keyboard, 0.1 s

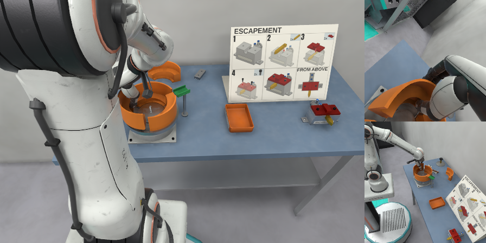R -213 556 586, 0 96 27, -100 -1 1, 25, tips 21 42 176, 33 88 179, 9 89 177, -14 61 79, -31 60 72. Base. Camera 1538, -1 74 67, 100 1 0

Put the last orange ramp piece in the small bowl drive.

> d2 f1 w1 x15
